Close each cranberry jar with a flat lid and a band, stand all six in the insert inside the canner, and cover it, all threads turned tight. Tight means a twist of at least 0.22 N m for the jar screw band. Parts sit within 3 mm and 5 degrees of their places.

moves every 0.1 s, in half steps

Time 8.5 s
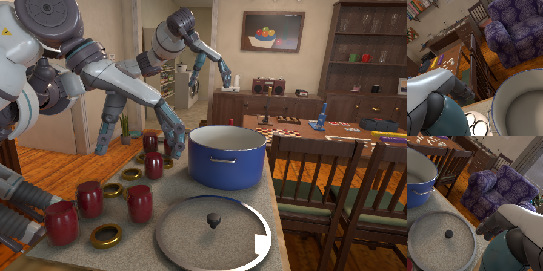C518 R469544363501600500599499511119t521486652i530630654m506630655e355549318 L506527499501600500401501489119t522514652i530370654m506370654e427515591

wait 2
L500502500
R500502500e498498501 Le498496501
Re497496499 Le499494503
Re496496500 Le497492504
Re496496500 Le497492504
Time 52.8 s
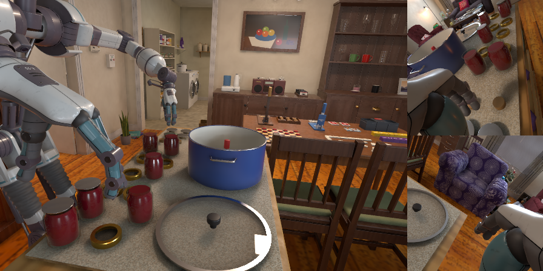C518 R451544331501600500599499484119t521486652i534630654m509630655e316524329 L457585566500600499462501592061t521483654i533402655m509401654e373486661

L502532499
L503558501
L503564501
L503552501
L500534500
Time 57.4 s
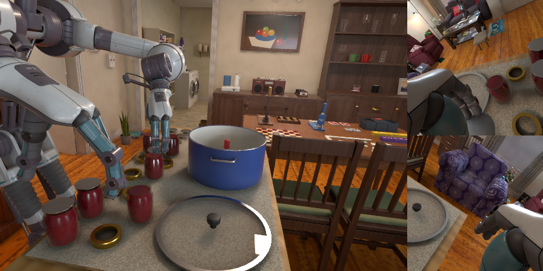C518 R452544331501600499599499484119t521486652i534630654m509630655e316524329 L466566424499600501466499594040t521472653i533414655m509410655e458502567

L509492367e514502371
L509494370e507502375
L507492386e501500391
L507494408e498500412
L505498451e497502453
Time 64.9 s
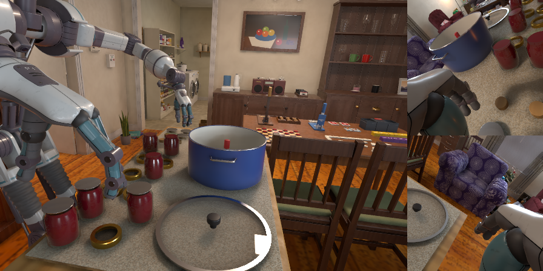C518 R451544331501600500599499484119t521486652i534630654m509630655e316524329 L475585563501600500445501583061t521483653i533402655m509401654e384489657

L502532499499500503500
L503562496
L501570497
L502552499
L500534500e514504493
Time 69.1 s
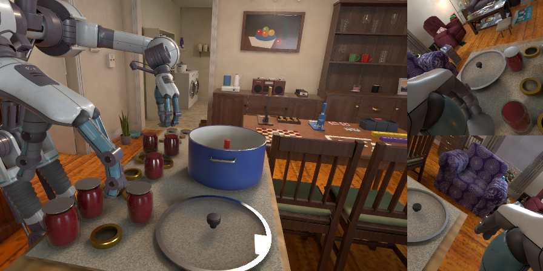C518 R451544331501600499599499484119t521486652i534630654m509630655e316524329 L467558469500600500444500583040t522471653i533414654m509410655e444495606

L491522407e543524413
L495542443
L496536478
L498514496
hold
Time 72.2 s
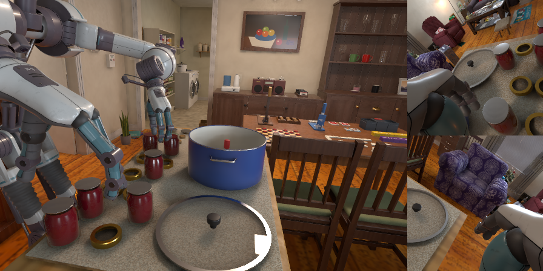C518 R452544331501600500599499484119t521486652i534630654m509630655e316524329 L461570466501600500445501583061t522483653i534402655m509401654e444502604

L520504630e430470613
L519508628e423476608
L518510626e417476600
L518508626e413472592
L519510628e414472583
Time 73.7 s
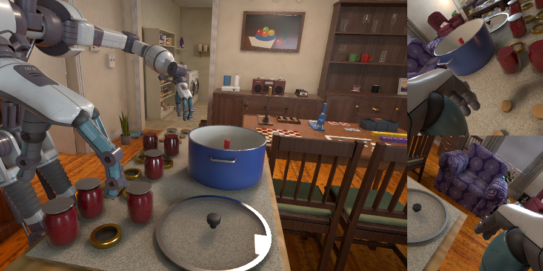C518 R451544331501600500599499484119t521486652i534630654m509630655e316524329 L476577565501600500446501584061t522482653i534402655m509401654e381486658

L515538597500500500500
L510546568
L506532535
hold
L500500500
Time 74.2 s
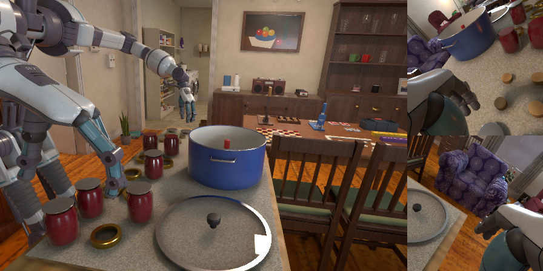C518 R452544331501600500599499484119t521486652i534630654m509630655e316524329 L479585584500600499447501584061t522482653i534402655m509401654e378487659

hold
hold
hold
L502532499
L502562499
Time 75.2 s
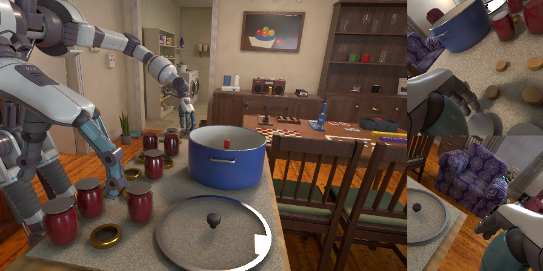C518 R452544331501600499599499484119t521486652i534630654m509630655e316524329 L479599584500600500447501584061t522482653i534402655m509401654e383490657

hold
hold
hold
L501500502t500496500i500504500m500503500
L503500501t500493500i500507500m500507500
L503500501t500490500i500510500m500510500
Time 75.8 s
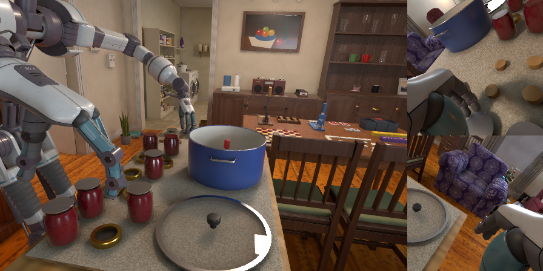C518 R451544331501600500599499484119t521486652i534630654m509630655e316524329 L479600584500600500446501584052t522478653i534407655m509406654e383490657

Lt500489500i500511500m500511500
Lt500495500i500501500m500501500
Lt500496499i500503499m500503499
Lt501491498i500504499m500505498
Lt501488497i499508498m500508498
Li499506499
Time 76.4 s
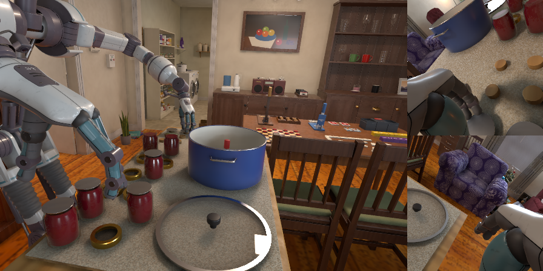C518 R451544331501600500599499484119t521486652i534630654m509630655e316524329 L480600584500600500446500584040t522472653i534414654m509410655e383490657

hold
hold
L499498498
L499476483
L498450459
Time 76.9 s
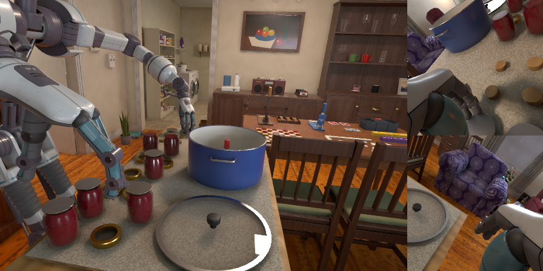C518 R452544331501600500599499484119t521486652i534630654m509630655e316524329 L479600583500600500446500584040t522472653i534415654m509410655e383490657

L499436428
L497438402
L497442386
L495448383e550496478
L494454381
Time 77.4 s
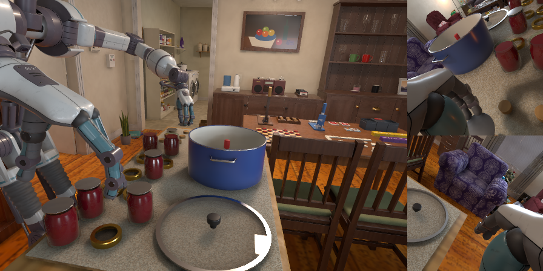C518 R451544331501600499599499484119t521486652i534630654m509630655e316524329 L478584561500600500446500584040t522472653i534415654m509410655e390489655

L496454380
L493456379
L493454379e573500458
L494454381500500500500e579496451
L496456385e579498447
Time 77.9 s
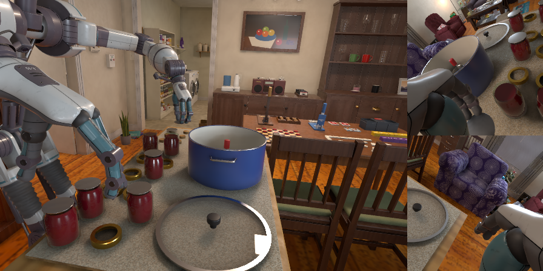C518 R451544331501600499599499484119t521486652i534630654m509630655e316524329 L476571526500600500447500584040t522472653i534415654m509410655e408489644

L496462398e569500449
L495470420
L497482457
hold
hold
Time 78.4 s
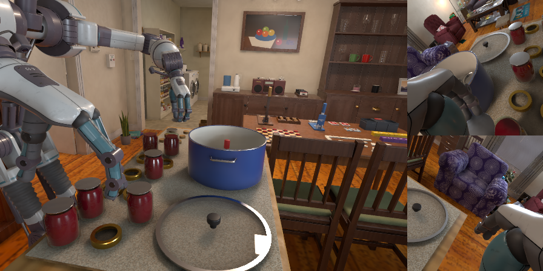C518 R452544331501600500599499484119t521486652i534630654m509630655e316524329 L475564509500600500447500584040t522472653i534415654m509410655e420489636

hold
L500500500
hold
L501502497
hold
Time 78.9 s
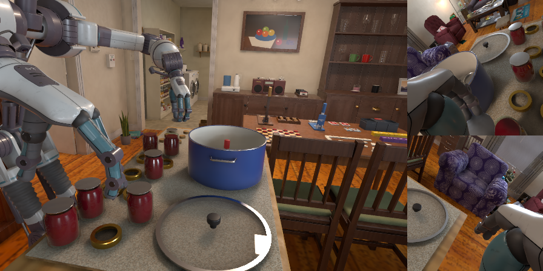C518 R452544331501600500599499484119t521486652i534630654m509630655e316524329 L475564509500600500447500585040t522472653i534415654m509410655e420489636

L500500500
hold
hold
hold
L486518489
L470536479
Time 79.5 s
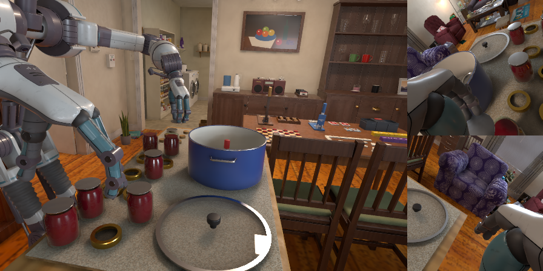C518 R452544331501600500599499484119t521486652i534630654m509630655e316524329 L475565508500600500447500585040t522472653i534415654m509410655e420489636

L465550477502500499500
L473548480
L482542486
L491532495
L496522500
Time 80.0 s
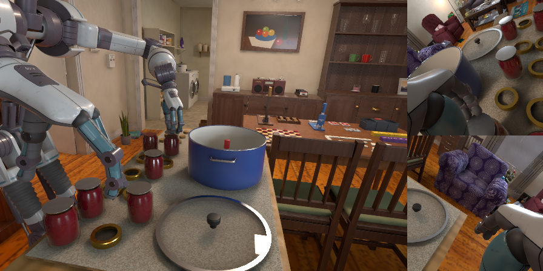C518 R452544331501600500599499484119t521486652i534630654m509630655e316524329 L468577504500600501447500585040t522472653i534415654m509410655e422496633

L500514500
L500506500
hold
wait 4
L501500502
hold
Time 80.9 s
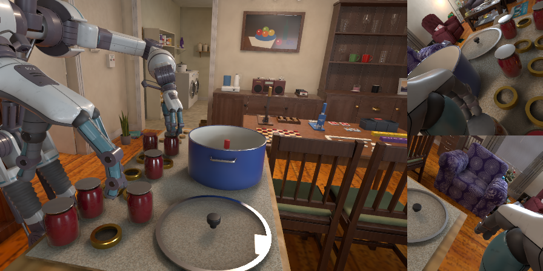C518 R452544331501600500599499484119t521486652i534630654m509630655e316524329 L468579504500600500447500585040t522472653i534415654m509410655e422497633

hold
hold
L500498500t501490498i499503499m499506498
L500496500t500498499i500497500m500500499e502490499
Lt500507500i500490500m500494499
L500496500t500510500i500488500m500492500
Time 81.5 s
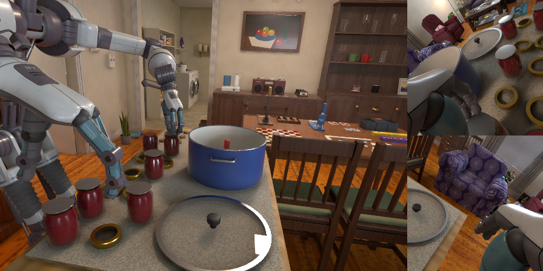C518 R452544331501600500599499484119t521486652i534630654m509630655e316524329 L468578504501600500447500585046t522474653i533409654m509407654e422495633

L498490501t500511501i500490501m500492501
L500478504t500506500i500495500
L497468526m500499500
L493468554
L486482591
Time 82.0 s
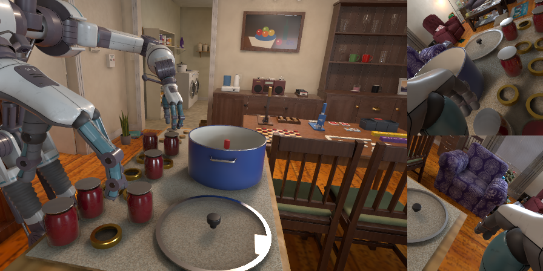C518 R452544331501600500599499484119t521486652i534630654m509630655e316524329 L467572512501600500447500585061t522482653i533401654m509402655e417492638

L483500617
L482516628499500503500
L484522629
L483526628
L483526626
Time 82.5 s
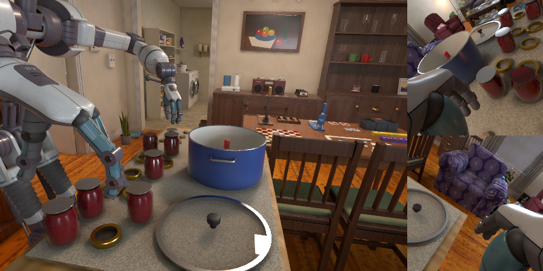C518 R452544331501600500599499484119t521486652i534630654m509630655e316524329 L463576545500600500447500585061t522483653i533401654m509402654e389488655

L483526626500500500500
L483528628
L483528628
L486526624
L487522608
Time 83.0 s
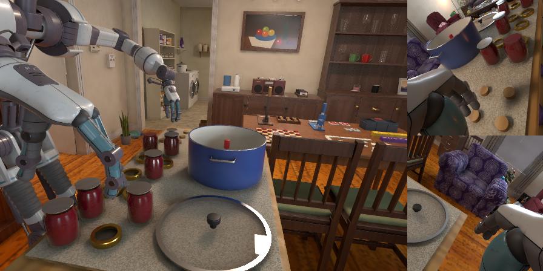C518 R451544331501600500599499484119t521486652i534630654m509630655e316524329 L459583579501600500446501584061t522483653i533401654m509402654e365483663

Re502498499 L490518585e453494509
L494510547
L499502516500500500500
hold
hold
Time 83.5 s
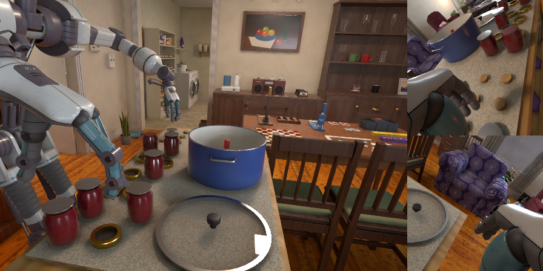C518 R452544331501600500599499484119t521486652i534630654m509630655e316524329 L458585587501600499446501584061t522483653i533401654m509402654e359482664

L502532499
L503562501501502502500
L504568503
L504554500
L502536499
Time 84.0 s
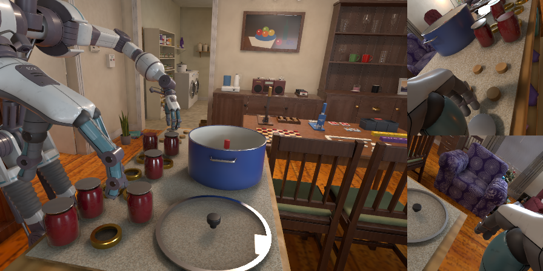C518 R452544331501600499599499484119t521486652i534630654m509630655e316524329 L458598587499600500447500585061t522483653i533401654m509402654e366485663

L497522499
L498508501
hold
hold
hold
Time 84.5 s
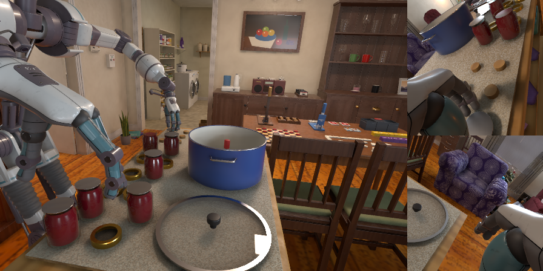C518 R451544331501600500599499484119t521486652i534630654m509630655e316524329 L458600587500600500447500585061t522483653i533401654m509402654e367485662

Lt500496500i500503500m500503500
L503500501t500493500i500507500m500507500
Lt500490500i500510500m500510500
Lt500489500i500511500m500511500
Lt500499500i500502500m500500499
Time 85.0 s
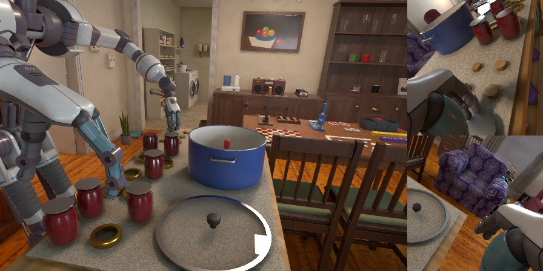C518 R452544331501600500599499484119t521486652i534630654m509630655e316524329 L459600587500600500447500585041t522473653i533412654m509411655e367485662

Lt500497500i500501500m500503499
Lt500495499i500501500m500503499
Lt500493499i500503499m500505499
Lt500492499m500505499
Li500503500m500506499
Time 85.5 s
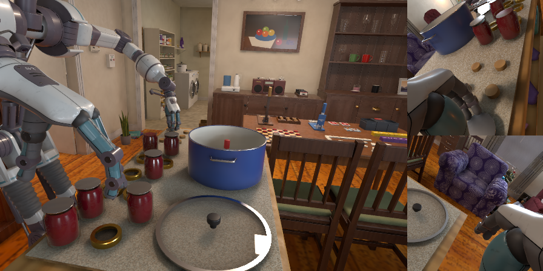C518 R451544331501600500599499484119t521486652i534630654m509630655e316524329 L459600588500600500447500585040t521473653i534414654m509411654e367485662

Lt501491498
L499498498t501490498i500502500m500507498
L498476481
L496452460t501488498i499503499m500508497
L493436430
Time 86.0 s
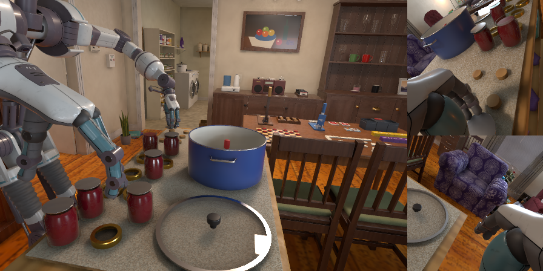C518 R452544331501600499599499484119t521486652i534630654m509630655e316524329 L458594582500600500447500585040t522472653i534414654m509411655e366485662

L491436402
L490442387
L489450384500498500500
L489454384
L490454381e571508477
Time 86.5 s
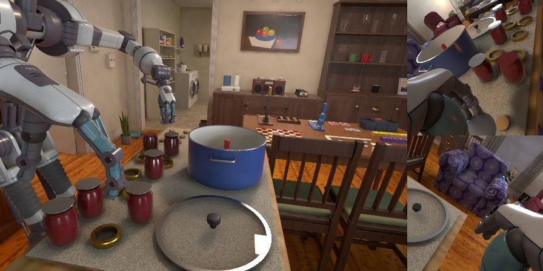C518 R452544331501600499599499484119t521486652i534630654m509630655e316524329 L455579552500600500446500584039t522472653i533414654m509411655e375486660

L488454382e578504474
L488454382
L488456382
L489456384
L489462399
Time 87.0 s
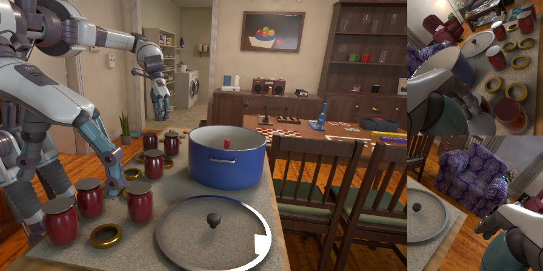C518 R452544331501600499599499484119t521486652i534630654m509630655e316524329 L451567521500600500446500584039t522472653i533414654m509411655e398488651

L492472422
L495484456499500498500
L498494486
hold
hold
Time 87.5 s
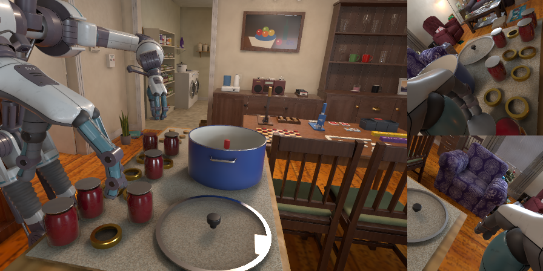C518 R452544331501600500599499484119t521486652i534630654m509630655e316524329 L450564513500600500446500584039t522472653i533414654m509411655e407490645

hold
hold
hold
L502502499
Le504492498
